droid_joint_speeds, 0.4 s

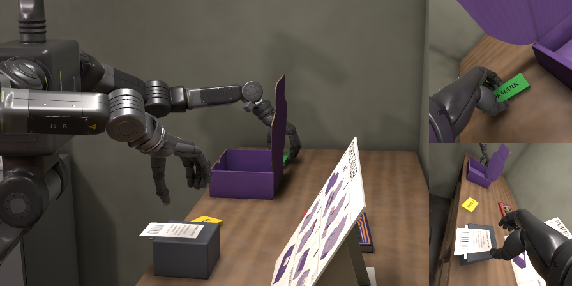R joints 54 97 -57 112 128 -47 -51, 377 -362 1017, 13 16 -98, 60 77 20, 60, tips 15 9 124, 21 84 125, 4 84 126, -12 85 122, -28 87 109. L joints 54 44 -33 50 68 -60 -27, 617 461 876, 0 0 -100, -97 25 0, 35, tips 15 -21 124, 21 -70 125, 4 -71 125, -12 -70 122, -27 -67 109. Torso joints 317. Base. Camera 513 -1616 1398, -5 97 -22, 100 5 -2

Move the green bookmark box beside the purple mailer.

[0.00, 0.00, 0.00, 0.00, 0.00, 0.00, 0.00, 0.37, 0.000, 0.000, 0.000, 0.000, 0.000, 0.000, 0.000, 0.000, 0.000, 0.000, 0.000, 0.000, 0.000, 0.000, 0.000, -0.01, -0.02, 0.00, -0.03, 0.00, 0.03, -0.03, 0.79, 0.000, 0.000, 0.000, 0.000, 0.000, 0.000, 0.000, 0.000, 0.000, 0.000, 0.000, 0.000, 0.000, 0.000, 0.000, 0.000, 0.000, 0.000, 0.000]
